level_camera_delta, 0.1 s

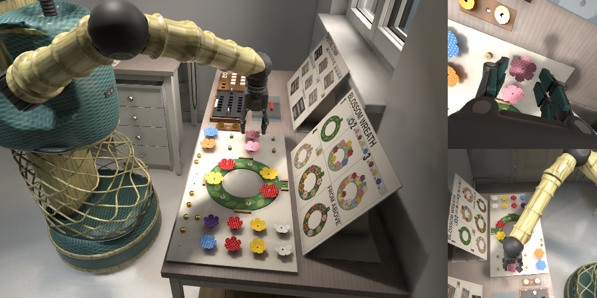R 110 626 936, 0 100 0, 100 0 -4, 61. Camera 694, 0 61 79, 100 0 0

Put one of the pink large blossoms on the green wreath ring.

R500504503500500500500
